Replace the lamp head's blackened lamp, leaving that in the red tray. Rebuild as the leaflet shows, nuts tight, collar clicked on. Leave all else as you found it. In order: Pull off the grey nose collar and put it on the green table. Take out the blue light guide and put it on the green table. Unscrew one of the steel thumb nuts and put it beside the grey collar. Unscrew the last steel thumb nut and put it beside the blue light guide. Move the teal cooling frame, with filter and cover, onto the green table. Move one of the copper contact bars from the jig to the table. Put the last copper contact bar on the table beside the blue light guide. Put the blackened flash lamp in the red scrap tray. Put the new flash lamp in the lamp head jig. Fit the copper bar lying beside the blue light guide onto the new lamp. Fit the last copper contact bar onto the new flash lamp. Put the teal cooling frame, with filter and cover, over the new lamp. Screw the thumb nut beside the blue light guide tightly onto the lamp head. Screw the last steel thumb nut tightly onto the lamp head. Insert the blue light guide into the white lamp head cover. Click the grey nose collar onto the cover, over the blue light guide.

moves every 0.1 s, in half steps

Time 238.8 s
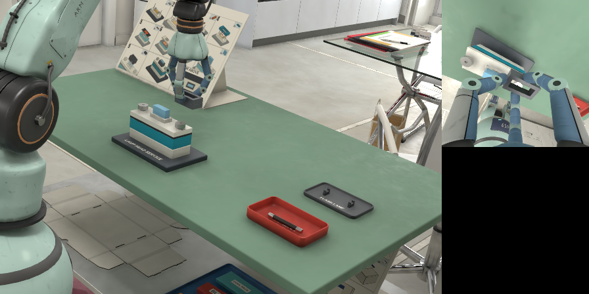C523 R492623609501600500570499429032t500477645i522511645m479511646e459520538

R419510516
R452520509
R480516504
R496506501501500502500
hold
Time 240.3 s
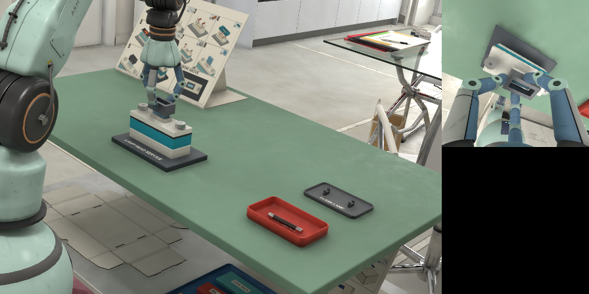C523 R480630611501600500570500428032t500477645i521512645m479511646e456521540

R500512500
R500512500
R500512500
R500510500m522490489
R500510500
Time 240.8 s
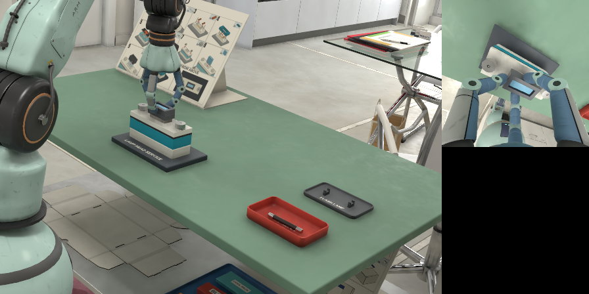C523 R480633611501600500570500428032t500477645i521512645m479511646e456522542

R500512500
R500516500
R500510500
hold
hold
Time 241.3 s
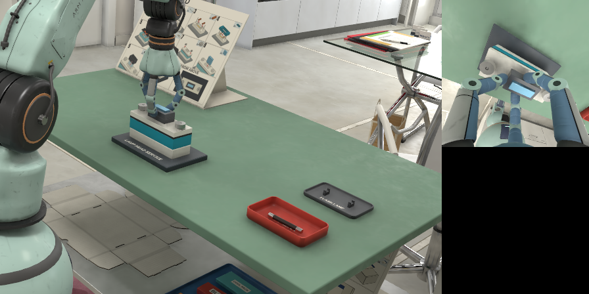C523 R480635611501600500570500428031t500477645i521512645m479512646e456523543

hold
R500510500t500518491i474487485m527488484
R500518500t500519491i472486484m529487483
R500524500t500519491
R502530499
R502530499t500519491i473486485m527485484
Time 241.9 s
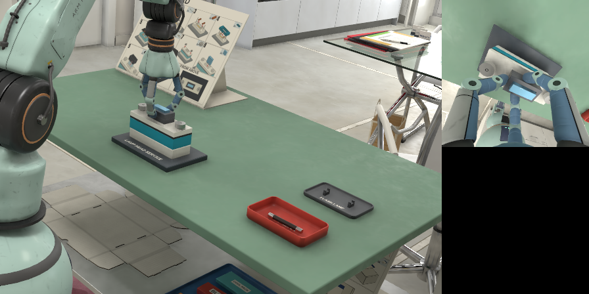C523 R480636611501600501570500428029t500479644i521510644m480510645e457523543

hold
hold
hold
R503514497
R503506497
R503500497
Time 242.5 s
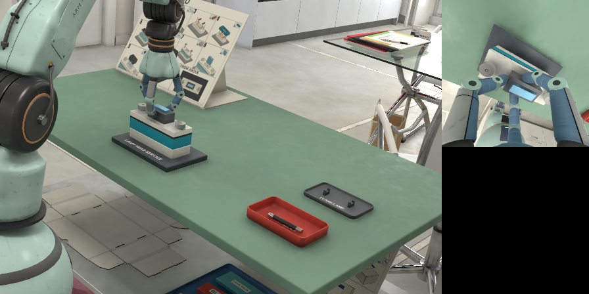C523 R480636611501600501570500428029t500479644i521509644m479509645e457523543

R503494497
R503494497
hold
hold
R500500500
hold
hold
hold
R500500500
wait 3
Rt500513494i481491490m520490489
Rt500504499i494497498m506497498
Rt500499500i501501500m499501500
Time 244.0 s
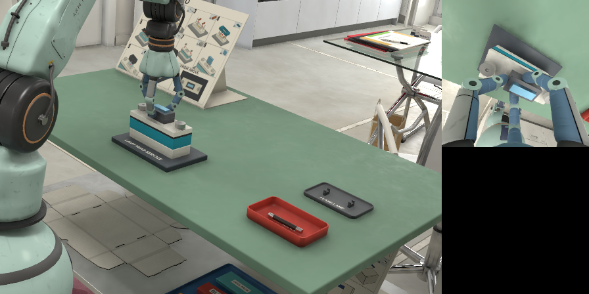C523 R480636611501600500570500428030t500478645i522510645m479509646e457523543

Rt500497500i503501500m497502500
Rt500495500i504502500m495503500
Rt500492501i504504501m495505500
Ri503505501m496505501
hold
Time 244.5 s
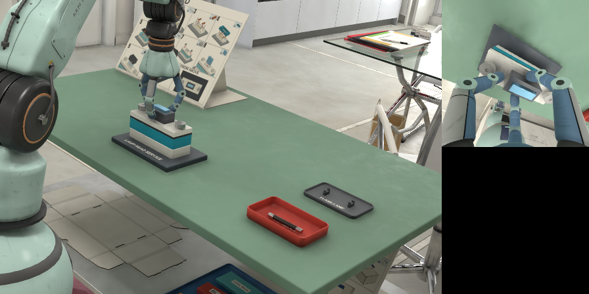C523 R480636611501600500570500428045t500470646i527514646m473515646e457523543

R500492500t500492501i506505501m494505501
R502464499
R499436496
R491422486
R481420477
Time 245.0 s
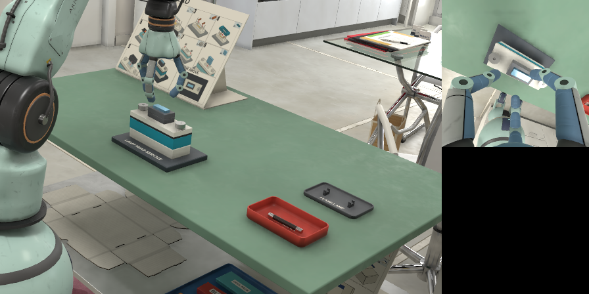C523 R478622609501600501570500428059t500463646i532518647m468519647e454518538

R465430464
R454442455
R453450453
R461460460
R478478477
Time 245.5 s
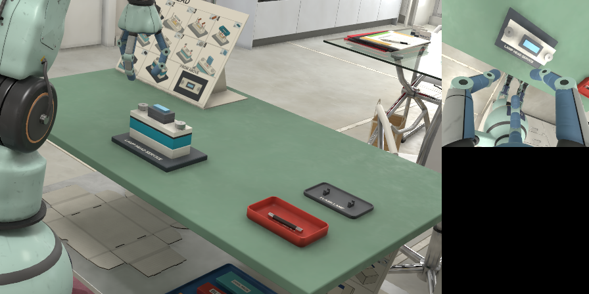C523 R468608599501600501570500428059t500462646i532518647m468519647e448508523

hold
hold
hold
hold
hold
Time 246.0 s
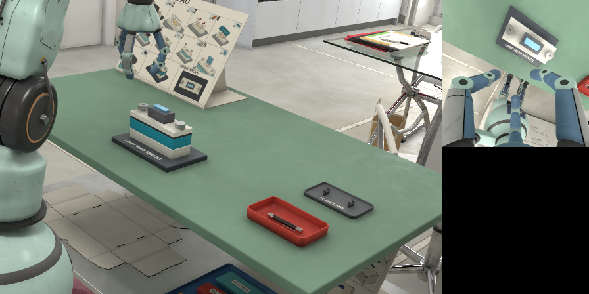C523 R467608598501600500570500428059t500462646i532518647m468519647e447508522

hold
hold
hold
hold
hold
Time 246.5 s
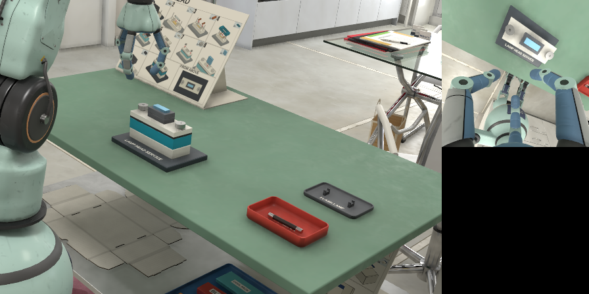C523 R468608599501600500570500428059t500462646i532518647m468519647e447508522

done
